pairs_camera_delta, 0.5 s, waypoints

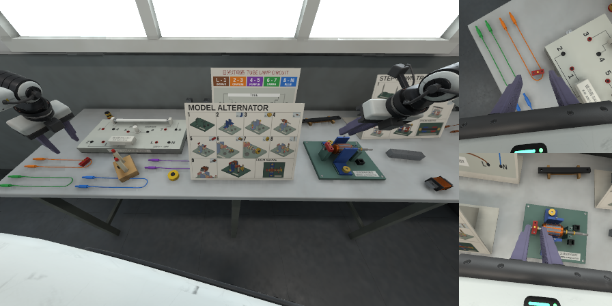R 420 -77 544, -1 22 97, 100 3 0, 22. L -624 -36 581, -39 49 78, 37 -69 62, 60. Base. Head 12 48. Camera 548, 0 -66 -75

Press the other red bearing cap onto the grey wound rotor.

R: position x=+0 y=+0 z=+0 rotation rx=-0.2 ry=-0.3 rz=-0.4 | L: position x=-9 y=+55 z=+66 rotation rx=+0.3 ry=-3.8 rz=-3.5 | base forward=+0 left=+0 turn_left=+0.0
